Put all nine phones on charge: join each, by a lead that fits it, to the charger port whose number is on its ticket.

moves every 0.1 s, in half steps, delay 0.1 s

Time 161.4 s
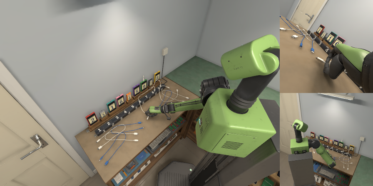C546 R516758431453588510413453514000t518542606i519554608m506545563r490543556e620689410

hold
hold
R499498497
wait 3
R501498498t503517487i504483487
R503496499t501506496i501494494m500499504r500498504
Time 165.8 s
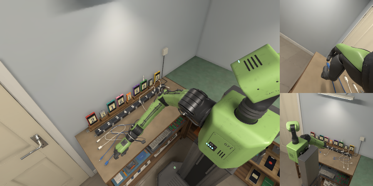C546 R463749340468590470433456439010t518529606i518565608m506543574r490540566e542678409

B500500524
B500500513
R500500502 B497500504
B487500500
B473500499
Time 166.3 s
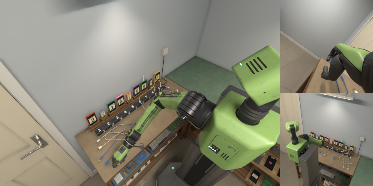C546 R462749330470590468438456434010t518529606i518565608m506543574r490540566e536678404

B459500500
B448500500
B440500500
B436500500
B436500500
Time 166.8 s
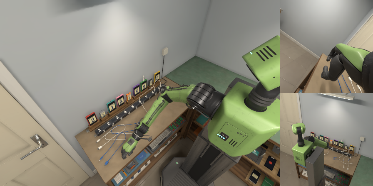C546 R478749345470590468438456435010t518529606i518565608m506543574r490540566e551678419

B439500500
B446500500
B455500500
B469500500
B483500500
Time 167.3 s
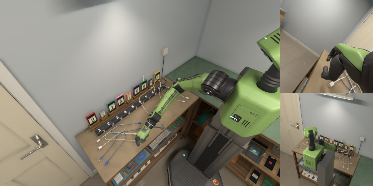C546 R500749365470590468438456435010t518529606i518565608m506543574r490540566e573678439

B495500497
B500500488
B501500475
B500500462
R505498505 B500500450
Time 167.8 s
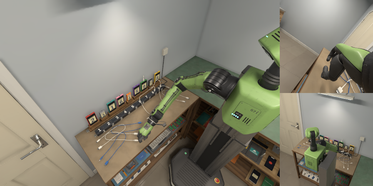C546 R502750373469590470435456437010t518529606i518565608m506543574r490540566e580678446

R503500504 B500500439
B500500431
B500500426
R500500500 B500500422
B500500419
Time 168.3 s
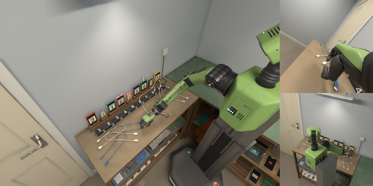C546 R509750405463590477423456454010t518529606i518565608m506543574r490540566e602678457

B500500418
B500500420
B500500424
B500500431
B500500440
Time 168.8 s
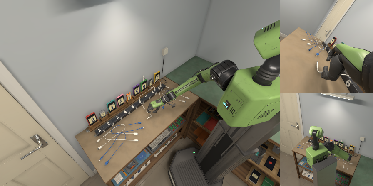C546 R524750437458590488414456475010t518529606i518565608m506543574r490540566e624678463

B500500449
B500500461
B500500472
R499498499 B500500486
R497498497
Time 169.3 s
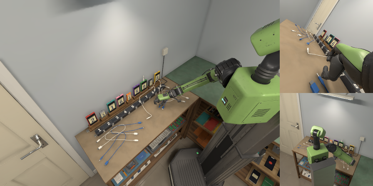C546 R537750455456590495411456490010t518529606i518565608m506543574r490540566e641678464

hold
hold
hold
hold
R496496493498506496500t500503500i500497500
